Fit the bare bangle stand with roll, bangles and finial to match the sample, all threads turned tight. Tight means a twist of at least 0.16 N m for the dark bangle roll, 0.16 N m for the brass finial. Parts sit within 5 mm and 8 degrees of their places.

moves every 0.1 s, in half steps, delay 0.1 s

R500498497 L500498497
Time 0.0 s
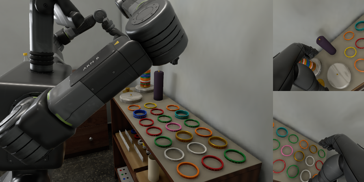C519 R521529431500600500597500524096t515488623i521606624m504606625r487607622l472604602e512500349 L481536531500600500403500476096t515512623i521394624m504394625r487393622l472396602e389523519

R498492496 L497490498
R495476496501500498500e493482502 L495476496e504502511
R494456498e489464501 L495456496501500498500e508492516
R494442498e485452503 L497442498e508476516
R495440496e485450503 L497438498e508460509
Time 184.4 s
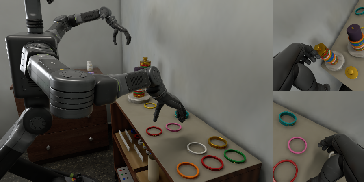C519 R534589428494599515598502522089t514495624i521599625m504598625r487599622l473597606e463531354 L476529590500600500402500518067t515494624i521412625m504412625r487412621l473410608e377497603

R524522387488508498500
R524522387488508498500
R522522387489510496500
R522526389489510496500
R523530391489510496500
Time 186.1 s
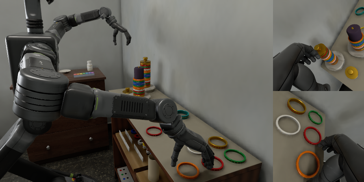C519 R544602383500600500600500509089t514495624i521599625m504598625r487599622l473597606e453529347 L476529590500600500402500518067t515494624i521412625m504412625r487412621l473410608e377497603

hold
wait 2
R497516501t501506500i500495500m500495500r500495500l500495502
R496534500t501511500i500489500m500489500r500490500l500489503
R496542500t500512500i500489500m500488500r500489500l500493502
R498532499t500501500i501500500m501500500r500494500l499500500
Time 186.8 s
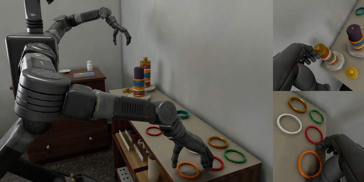C519 R544606383500600500600500509072t515503624i521590626m504590625r487591622l473587610e454530348 L476529590500600500402500518067t515494624i521412625m504412625r487412621l473410608e377497603

R500516500t500508500i500496500m500498500r500495500l499501499
Rt500510500i500495500r500495500l499499499
Rt500511500i500494500m500497500l499499499
Rt501511500i500494500m500496500l499501498
R498504499t501512500i500492500m500495500
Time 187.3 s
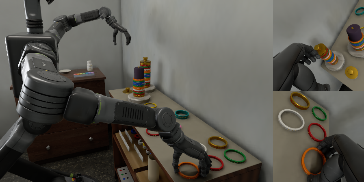C519 R544609383500600500600499509066t515507625i521589625m504588625r487583622l473582611e454531348 L476529590500600500402500518067t515494624i521412625m504412625r487412621l473410608e377497603

R498500499t501513500
R497474501t501514499i499491500m500495500
R497446509t501516499i499490500r500499500
R493426536500498500500
R484428567500496500500t501518499i500488500m501494500
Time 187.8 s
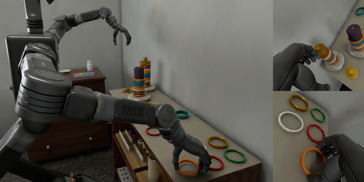C519 R544603384500600500600500509064t515508625i521588625m504587625r487582622l472584609e453529347 L476529590500600500402500518067t515494624i521412625m504412625r487412621l473410608e377497603

R476440594500494500500
R474452606500492500500t501521498i499487500m500493499l500499500
R472460611499492502500e532504516
R474460612500492500500e540502523
R474462612500492500500e545502527
